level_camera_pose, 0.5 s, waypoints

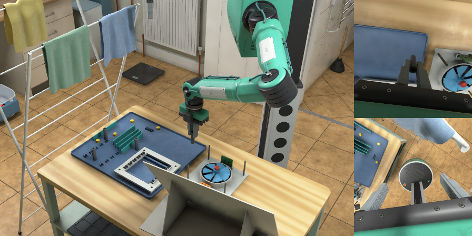R -110 721 1816, 0 100 0, -6 0 100, 110. L 69 1058 1395, -1 100 0, 76 0 -65, 15. Base. Camera 2018, 0 58 82, 100 -1 0
R472680704500600500494500600110 L517765599499600500576500435015 B500500500

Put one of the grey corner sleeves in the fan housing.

R473680704500600500494500600110 L526754592499600500538501408008
